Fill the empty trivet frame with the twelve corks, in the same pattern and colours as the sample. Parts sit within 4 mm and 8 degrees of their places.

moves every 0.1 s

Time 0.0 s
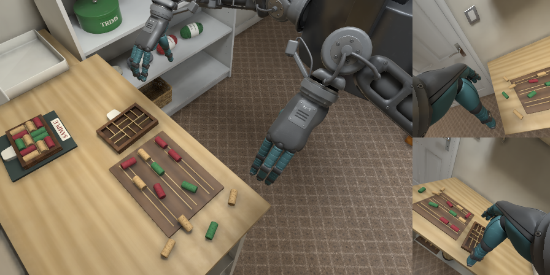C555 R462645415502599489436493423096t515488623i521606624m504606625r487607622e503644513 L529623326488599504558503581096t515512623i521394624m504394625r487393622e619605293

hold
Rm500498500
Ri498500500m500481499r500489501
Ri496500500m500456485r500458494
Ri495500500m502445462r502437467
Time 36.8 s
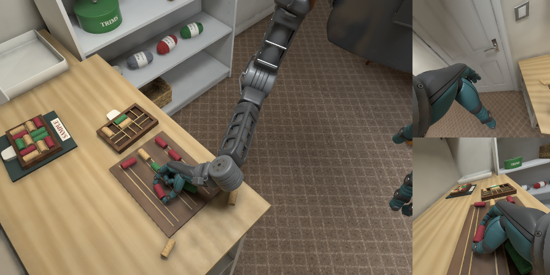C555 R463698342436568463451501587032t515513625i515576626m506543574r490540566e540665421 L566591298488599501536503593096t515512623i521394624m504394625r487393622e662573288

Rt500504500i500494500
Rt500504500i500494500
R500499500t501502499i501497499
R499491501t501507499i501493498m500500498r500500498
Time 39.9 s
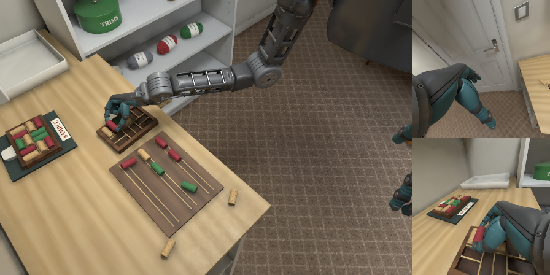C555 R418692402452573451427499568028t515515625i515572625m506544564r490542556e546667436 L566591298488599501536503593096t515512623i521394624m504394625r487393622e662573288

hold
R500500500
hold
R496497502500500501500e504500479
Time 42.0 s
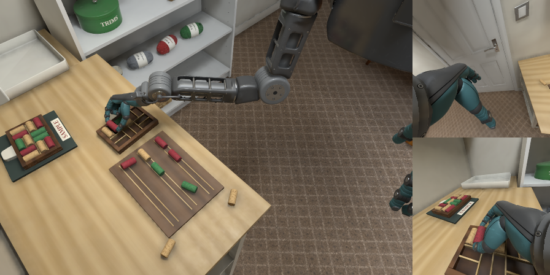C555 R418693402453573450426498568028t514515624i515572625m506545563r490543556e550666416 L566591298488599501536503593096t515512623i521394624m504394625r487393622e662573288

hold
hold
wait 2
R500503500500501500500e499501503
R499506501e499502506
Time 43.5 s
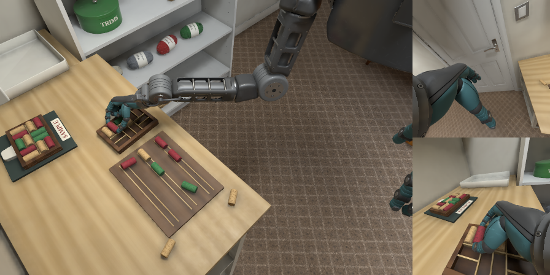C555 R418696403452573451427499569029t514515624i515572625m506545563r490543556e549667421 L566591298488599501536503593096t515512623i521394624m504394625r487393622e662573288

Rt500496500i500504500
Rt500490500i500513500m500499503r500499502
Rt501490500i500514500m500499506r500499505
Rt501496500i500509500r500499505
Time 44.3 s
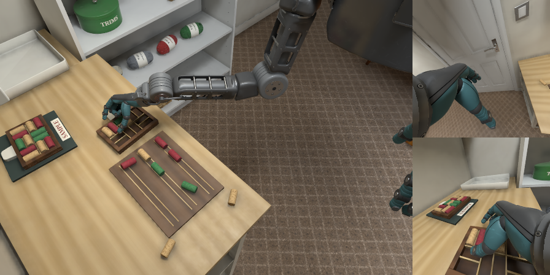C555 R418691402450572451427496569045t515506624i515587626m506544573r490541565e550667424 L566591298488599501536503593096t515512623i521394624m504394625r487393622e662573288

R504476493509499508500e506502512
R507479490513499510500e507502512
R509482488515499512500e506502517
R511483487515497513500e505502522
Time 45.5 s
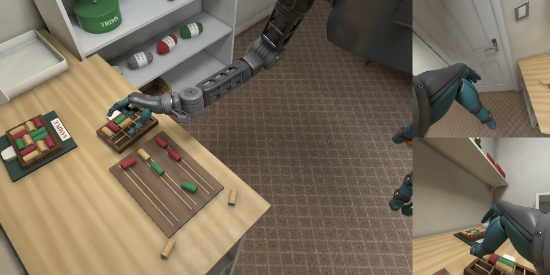C555 R434671385426554461434433532044t515506624i515587626m506543574r490540566e552665456 L566591298488599501536503593096t515512623i521394624m504394625r487393622e662573288

R520493483502483509500
R520494484502482508500
R520494485502482506500
R520495485501481504500
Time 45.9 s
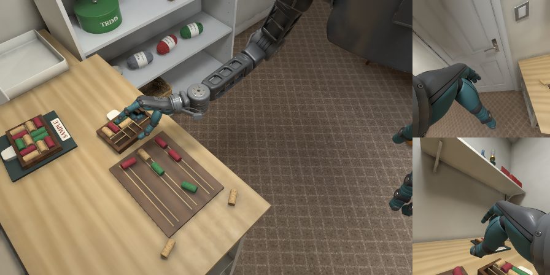C555 R442669378431549447435425516044t515506624i515587626m506543574r490540566e553662465 L566591298488599501536503593096t515512623i521394624m504394625r487393622e662573288

R520496484500481503500
R519496485500481502500e489488520
R520496484501481501500e483485522
R520497485501480500500e479483522
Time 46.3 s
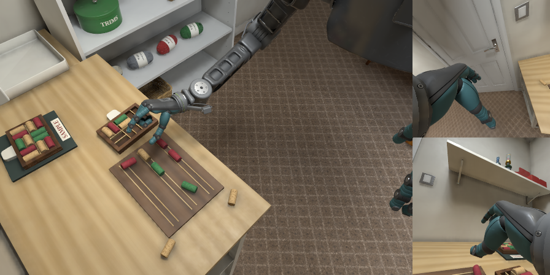C555 R452667369449547428436423494044t515506624i515587626m506543574r490540566e549657474 L566591298487599501536503593096t515512623i521394624m504394625r487393622e662573288

R520498485501481499500e472479522
R519499485501481497500e462472524
R519499485502481496500
R519500485503481496500
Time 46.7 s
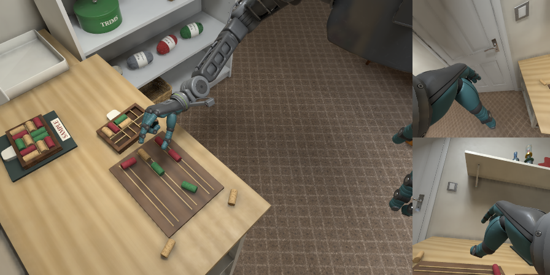C555 R460667363469550419437426477044t515506624i515587626m506543574r490540566e535647483 L566591298488599501536503593096t515512623i521394624m504394625r487393622e662573288

R520500485503481495500
R520501485504482494500
R519502485505482494500
R520503485505483494500
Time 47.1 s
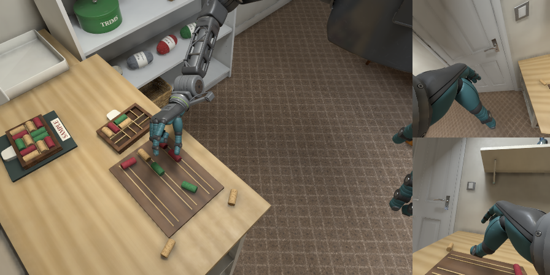C555 R471668355499557418441433454044t515506624i515587626m506543574r490540566e514628486 L566591298488599501536503593096t515512623i521394624m504394625r487393622e661573288

R519503485506483494500
R520503485508483493500
R519504485509483494500
R517505487509485495500
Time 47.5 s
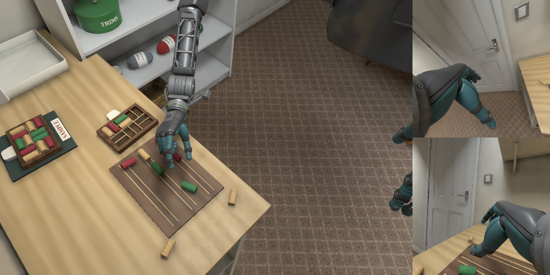C555 R479669350521564426448443436044t515506624i515587626m506543574r490540566e497610477 L566591298488599501536503593096t515512623i521394624m504394625r487393622e662573288

R515505490509488495500
R515505491509489495500
R515505491509490495500
R515506490508490496500
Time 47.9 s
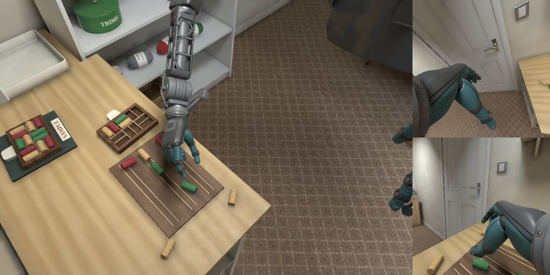C555 R487672346538571441458457420044t515506624i515587626m506543574r490540566e491605470 L566591298488599501536503593096t515512623i521394624m504394625r487393622e661573288

R515507490509491496500
R517508490510491495500
R518510490511491494500e493502481
R521514489512491493500
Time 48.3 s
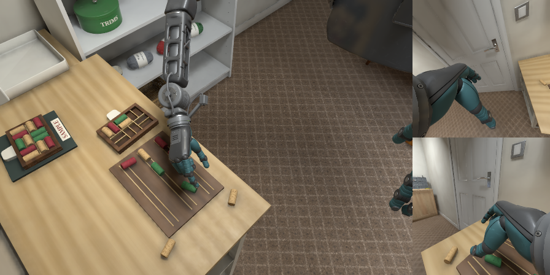C555 R494676342551575457466471410044t515506624i515587626m506543574r490540566e488605463 L566591298488599501536503593096t515512623i521394624m504394625r487393622e661573288

R525518488514491491500
R526521489515492491500
R527528491514494491500
R525530494512497491500
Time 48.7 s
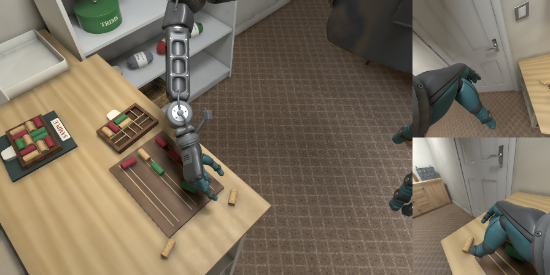C555 R506687338564573478474494404044t515506624i515587626m506543574r490540566e485607451 L566591298488599501536503593096t515512623i521394624m504394625r487393622e661573288

R519525497508499492500
R511517499504500495500
hold
R502502500
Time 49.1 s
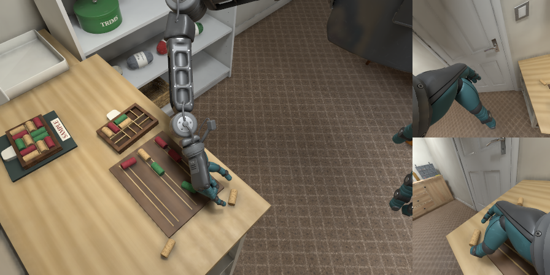C555 R510692338569570482474501403044t515506624i515587626m506543574r490540566e485611445 L566591298488599501536503593096t515512623i521394624m504394625r487393622e661573288

hold
hold
R502501499501500504500t500505500i500496500
R503501499502500507500
R504501499502500509500t500505500i500496500
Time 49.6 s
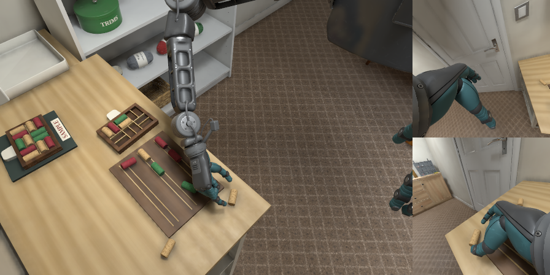C555 R511693337565574483474501403039t515509624i515584626m506543574r490540566e484609444 L566591298488599501536503593096t515512623i521394624m504394625r487393622e662573288

R504502499502500509500t500505500i500496500
R505502498502500509500i500496500
R507501497501500508500t500504500i500496500
R507501497501500508500t500503500i500495500
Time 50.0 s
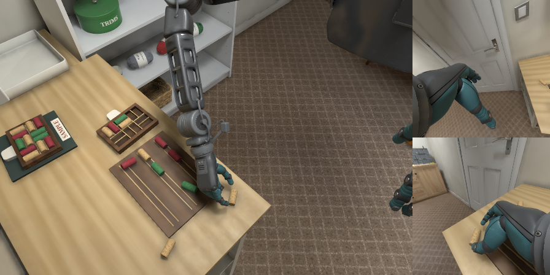C555 R513694336556582485474500404032t515514624i515579626m506543574r490540566e482602439 L566591298488599501536503593096t515512623i521394624m504394625r487393622e662573288

R505502499502500508500t500504500i500495500
R502501499502500507500i500494500
R499502500502500507500t500504500i500494500
R501503500501500506500t500504500i500494500e502483480
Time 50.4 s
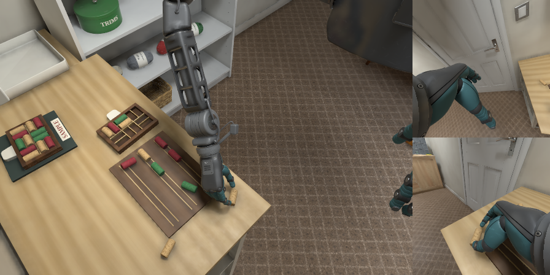C555 R514695336547587487474500404025t515518624i515573626m506543574r490540566e481589426 L566591298488599501536503593096t515512623i521394624m504394625r487393622e661573288

R502503499501500506500t500504500i500494500e501493489
R504504500502500506500t500504500i500494500e501497492
R504503499502500507500t500504500i500494500e502495489
R504504499502500505500t500504500i501493500e501497492
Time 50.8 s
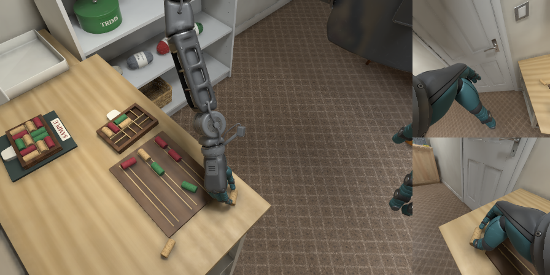C555 R515696336538592488473499404017t515523624i515566626m506543574r490540566e481587422 L566591298488599501536503593096t515512623i521394624m504394625r487393622e662573288

R503506501t500504500i501493500
R504507501t499500500i501492500
Rt500501500i501491499
R505508503501499500500t499504499i500495498
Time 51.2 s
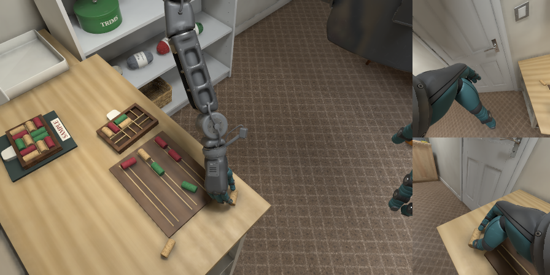C555 R515696335536593489473499404017t515520625i516561627m506543574r490540566e481586421 L566591298487599501536504593096t515512623i521394624m504394625r487393622e662573288

Rt500510498i501492497m500500499r500500499
Rt500512498i501490497m500500497r500500497
hold
R504503504501500501500m500500497r500500497
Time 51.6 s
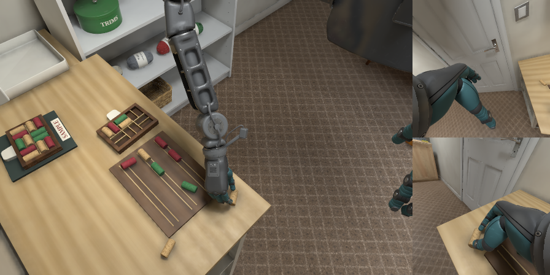C555 R515696335536593489473499404018t515520625i515561626m507543572r490540563e482586421 L566591298487599501536503593096t515512623i521394624m504394625r487393622e662573288

R502494505501500503500m500500497r500500497e500494503
R493485508501501504500e498491517
R476480514501504503500t500506499i501495498m500500497r500501498e496493535
R466482520500505501500t499499501i499502502m500500505r500500505e497497546
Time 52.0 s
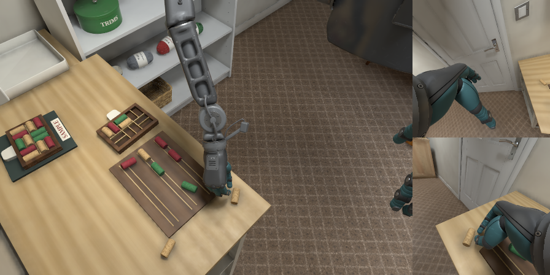C555 R511691338531594490471499404000t516532623i517551623m507544569r490541560e481583428 L566590298487599501536503593096t515512623i521394624m504394625r487393622e661573288

R471490519499504499500t499500501i499502502e499501539
R485496510t500502501i500500501e500503520
Rt500504501e500500505
Rt500505500i500498500
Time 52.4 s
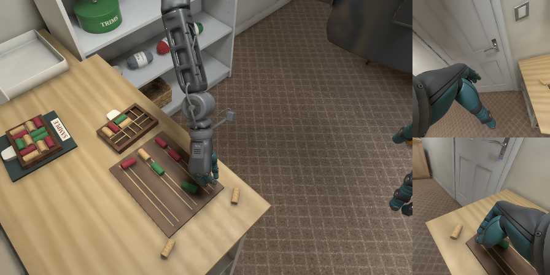C555 R503688343532594488468499405000t515533624i517552625m507543574r490540566e481583438 L566591298487599501536503593096t515512623i521394624m504394625r487393622e662573288

Rt500505500
Rt500505500
Rt500505500
Rt500505500e500507505
